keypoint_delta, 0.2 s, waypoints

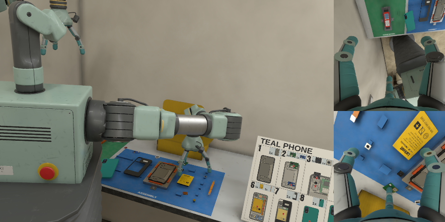R 154 642 1094, 4 99 -13, -98 6 21, 142, tips 0 -80 147, 69 40 146, -71 41 146. L -398 171 1110, 0 100 0, 100 0 7, 142, tips 0 82 147, 71 -41 147, -71 -41 147. Base. Camera 666, 2 33 94, 100 -7 0

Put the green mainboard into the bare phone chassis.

R518502491501499499501500499t500500500i500500500m504497502 L500500500 B500500500
